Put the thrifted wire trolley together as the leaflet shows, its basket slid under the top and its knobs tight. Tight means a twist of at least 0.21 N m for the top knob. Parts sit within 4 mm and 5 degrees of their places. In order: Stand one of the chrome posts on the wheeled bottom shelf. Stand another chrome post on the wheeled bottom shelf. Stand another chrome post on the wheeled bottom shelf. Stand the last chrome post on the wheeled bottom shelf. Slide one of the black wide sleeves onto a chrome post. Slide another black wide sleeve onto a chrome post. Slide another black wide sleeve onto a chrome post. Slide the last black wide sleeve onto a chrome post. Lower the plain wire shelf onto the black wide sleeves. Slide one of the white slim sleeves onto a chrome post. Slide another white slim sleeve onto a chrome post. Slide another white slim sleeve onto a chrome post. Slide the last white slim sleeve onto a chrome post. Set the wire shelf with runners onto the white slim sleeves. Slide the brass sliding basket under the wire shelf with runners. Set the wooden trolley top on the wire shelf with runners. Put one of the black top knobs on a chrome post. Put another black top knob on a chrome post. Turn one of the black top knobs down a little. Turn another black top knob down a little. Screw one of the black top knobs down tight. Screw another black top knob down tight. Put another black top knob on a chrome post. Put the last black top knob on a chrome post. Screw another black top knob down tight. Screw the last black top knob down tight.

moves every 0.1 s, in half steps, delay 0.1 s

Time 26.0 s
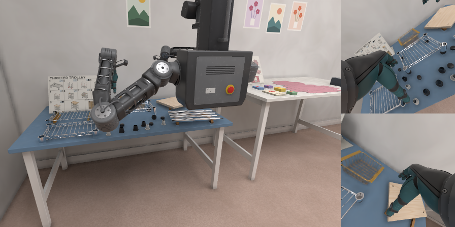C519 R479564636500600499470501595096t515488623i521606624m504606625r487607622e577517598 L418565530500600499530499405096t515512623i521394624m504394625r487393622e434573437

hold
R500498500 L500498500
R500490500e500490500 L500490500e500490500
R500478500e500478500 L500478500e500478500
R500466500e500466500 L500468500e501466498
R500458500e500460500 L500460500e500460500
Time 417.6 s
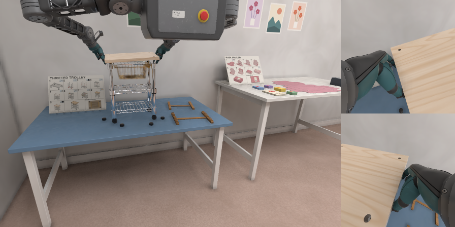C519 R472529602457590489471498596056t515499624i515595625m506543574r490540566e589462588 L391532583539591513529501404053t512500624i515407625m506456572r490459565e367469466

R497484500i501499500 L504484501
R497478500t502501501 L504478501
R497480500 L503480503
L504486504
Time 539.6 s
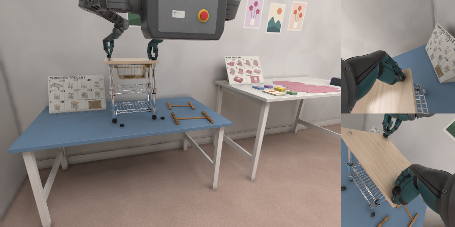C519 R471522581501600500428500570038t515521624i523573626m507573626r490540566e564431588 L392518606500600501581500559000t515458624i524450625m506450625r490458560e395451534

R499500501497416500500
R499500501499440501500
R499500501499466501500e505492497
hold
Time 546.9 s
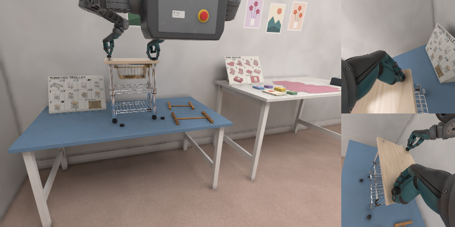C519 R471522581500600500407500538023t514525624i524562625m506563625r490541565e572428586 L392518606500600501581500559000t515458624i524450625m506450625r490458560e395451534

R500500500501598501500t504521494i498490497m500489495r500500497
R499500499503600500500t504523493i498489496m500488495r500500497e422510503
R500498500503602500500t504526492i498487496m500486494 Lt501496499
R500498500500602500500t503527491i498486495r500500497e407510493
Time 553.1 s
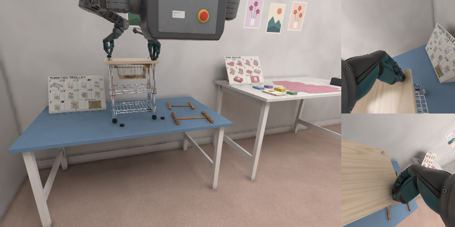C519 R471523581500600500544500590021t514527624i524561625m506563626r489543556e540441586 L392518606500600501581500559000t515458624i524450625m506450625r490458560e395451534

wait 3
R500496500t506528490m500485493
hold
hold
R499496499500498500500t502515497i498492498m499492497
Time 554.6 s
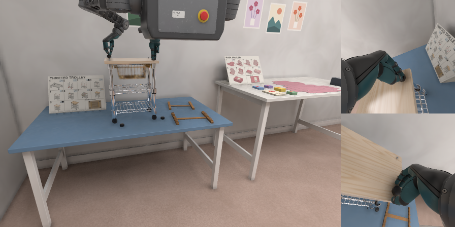C519 R471522581500600500489500599040t514519624i524573625m506574625r490541561e551436587 L392518606500600501581500559000t515458624i524450625m506450625r490458560e395451534

R501500499500380500500e603486501
R503502500499390501500
R501502499497400500500e555476490
R499500501497418500500
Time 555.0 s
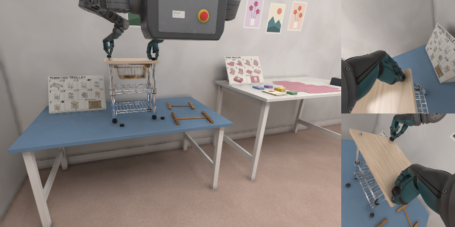C519 R471522581501600501420500560037t515521624i524572625m506573625r490540565e570433588 L392518606500600501581500559000t515458624i524450625m506450625r490458560e395451534

R499498501499444501500
R500500503499472501500
R500500500499490501500
hold
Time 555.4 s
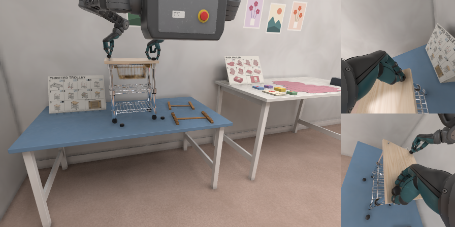C519 R471522581500600500403500523037t515521624i524572625m506573625r490541566e573428586 L392518606500600501581500559000t515458624i524450625m506450625r490458560e395451534

R500500500500500500500
hold
Rt500504500i500496500m500495500
R500502500
R501504501t500504500i500496500m500495500
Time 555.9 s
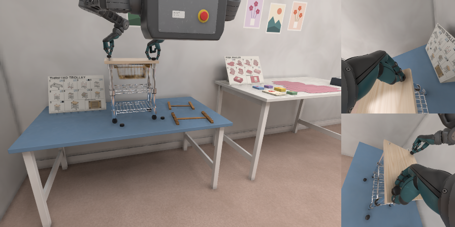C519 R471522581500600500402500522033t515523624i524570625m506570625r490541566e573428586 L392518606500600501581500559000t515458624i524450625m506450625r490458560e395451534

R501504501500502500500t500504500i500496500m500495500
R501502501500504500500t500499500i500496500m500495500
Ri500496500m500495500
R500500500500502500500i500495500m501500500
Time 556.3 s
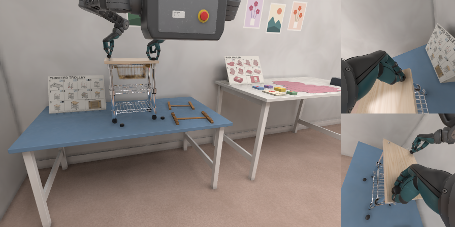C519 R471523581500600500403500523026t515524624i524565625m506565626r490541566e573429586 L392518606500600501581500559000t515458624i524450625m506450625r490458560e395451534

R500500500500502500500t500499500i500495500
R500500500500504500500i500497500
R501500499499514499500t500510498i499496498m499494498r500500499e494502500
R501502499499526499500t501518496i499493497m499490496r500500497
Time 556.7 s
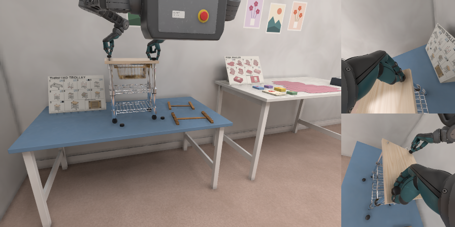C519 R471523581500600500403500525027t515523624i524563626m507566626r490541566e573429586 L392518606500600501581500559000t515458624i524450625m506450625r490458560e395451534

R501500499500540500500t501514497i499495498m499492497
R500500500501550501500t502515497i499493498m500492497r500500497
R500498500501556501500t503517496i498492498m500490497r500500497e478516507
R500498500501556501500t504518495i498491497m500490496
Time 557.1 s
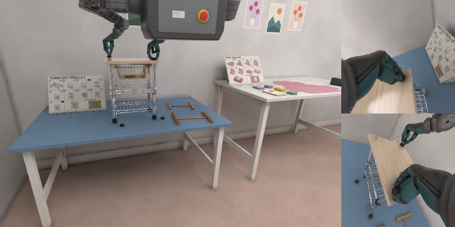C519 R471523581500600500414500552022t514526624i524562625m506564625r490541562e573433587 L392518606500600501581500559000t515458624i524450625m506450625r490458560e395451534

R500498500500556500500r500500497
R500500500501556499500r500501497e458502503
R500498500501556499500m499489496
R500498500500556500500t504521494i498490497m499488495r500501498
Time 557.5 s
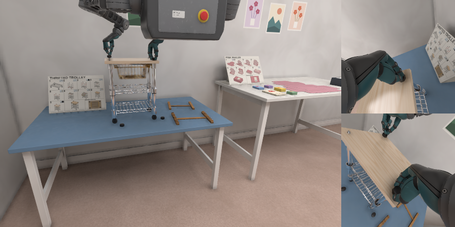C519 R471523581500600500440500580022t513526624i524562625m507564625r490541558e566435588 L392518606500600501581500559000t515458624i524450625m506450625r490458560e395451534

R500498500500556500500t505523492i498489496m499487494r500501498
R500498500500554500500t507526491i498487495m499485493e450502496
R501498499501542499500r500501499
R503498500501530499500
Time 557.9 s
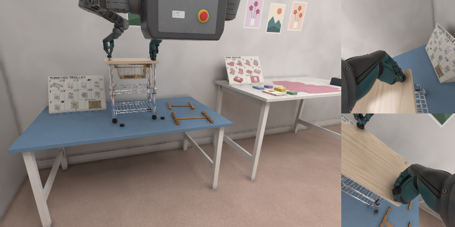C519 R471523581500600500474500596021t511527624i524561625m506564625r490542556e556436588 L392518605500600500581500559000t515458624i524450625m506450625r490458560e395451534

R503498500500522500500t509525491
R500500500500500500500
Rt511525492m500484493
hold
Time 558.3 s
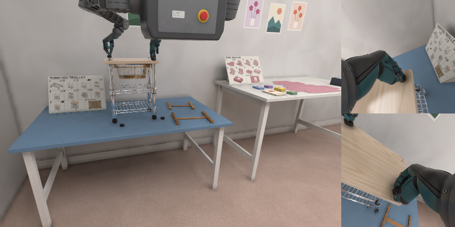C519 R471523581500600500481500598021t511527623i524561625m505564625r490543556e553437588 L392518606500600501581500559000t515458624i524450625m506450625r490458560e395451534

hold
hold
R503500500500502500500
R503498500500512500500t511526491
R503496500499522501500
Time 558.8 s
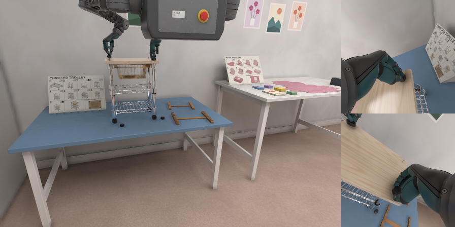C519 R471523581500600500480500598021t512527624i524561625m506564625r490543556e553436588 L392518606500600501581500559000t515458624i524450625m506450625r490458560e395451534

R501496499499530501500
R501496499500528500500
R500496500500520500500
Rt512526491e490494496
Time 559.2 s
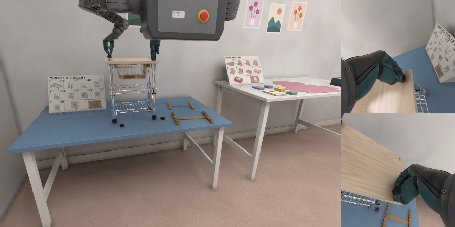C519 R471523581500600500496500600021t512527624i525561625m507564625r490543556e550438588 L392518606500600501581500559000t515458624i524450625m506450625r490458560e395451534

hold
hold
Rt513526491
hold
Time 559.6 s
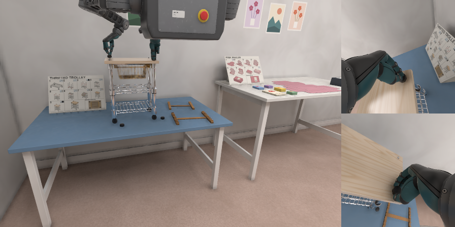C519 R471523581500600500499500600021t512527624i525561625m507564625r490543556e549437588 L392518606500600501581500559000t515458624i524450625m506450625r490458560e395451534

hold
R500500500500500500500
Rt513527490
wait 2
Rt508516496i498492498m499490496
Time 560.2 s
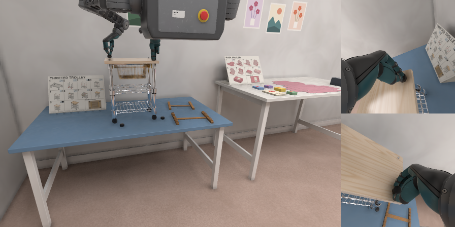C519 R471523581500600500498500600021t514527624i525561625m507564625r490543556e549437588 L392518606500600501581500559000t515458624i524450625m506450625r490458560e395451534

R501496499t498502500i500499500m500498500
R503496500500504500500t494497500i500502500m500502500
Rt496496500i500504500m500504500
Rt497493499i500509500m500507499r500499502
